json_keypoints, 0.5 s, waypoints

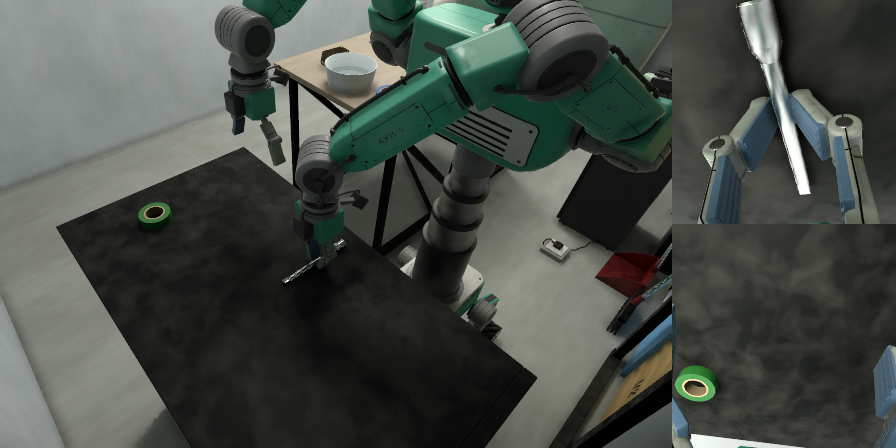R 500 -219 1043, 0 0 -100, 0 100 0, 116. L 522 -10 913, 0 0 -100, 1 100 0, 12. Base. Camera 863 370 1510, -50 -50 -70, -73 68 4
{"right": {"points": [500.0, -219.4, 1162.7, 499.8, -287.3, 1042.6, 499.8, -151.3, 1042.8]}, "left": {"points": [521.9, -9.9, 1033.0, 522.4, 5.8, 912.9, 522.1, -25.9, 913.0]}, "base": [0.0, 0.0, 0.000]}

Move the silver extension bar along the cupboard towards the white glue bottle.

{"right": {"points": [499.9, -219.7, 1162.9, 499.7, -287.5, 1042.8, 499.7, -151.5, 1043.0]}, "left": {"points": [522.0, -10.1, 1032.6, 522.4, 22.8, 912.6, 521.8, -43.1, 912.6]}, "base": [0.0, -0.1, 0.000]}
